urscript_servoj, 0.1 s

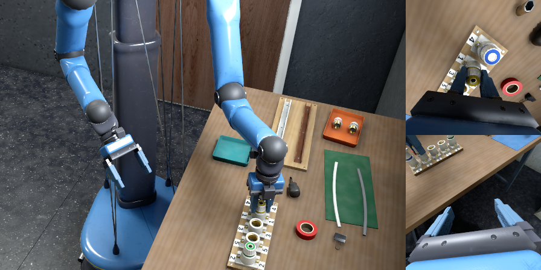R joints -5 -38 130 19 -45 153, 362 -142 880, 71 28 -65, 40 -92 3, 94. L joints -4 24 81 0 -105 -9, 575 181 864, 0 0 -100, 23 97 0, 33. Torso joints 696. Base. Camera 1441 -435 1959, -70 33 -63, 37 93 8
servoj([-0.0813, -0.6645, 2.2672, 0.3254, -0.7846, 2.6674]) # right
rq_move(0) # right
servoj([-0.0704, 0.4127, 1.4169, -0.0003, -1.8300, -0.1638]) # left
rq_move(166) # left
set_torso([0.696])
set_base([0.000, 0.000, 0.0000])

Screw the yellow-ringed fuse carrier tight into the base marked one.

servoj([-0.0807, -0.6656, 2.2670, 0.3265, -0.7832, 2.6659]) # right
servoj([-0.0706, 0.4138, 1.4199, -0.0007, -1.8341, -0.6436]) # left
rq_move(255) # left
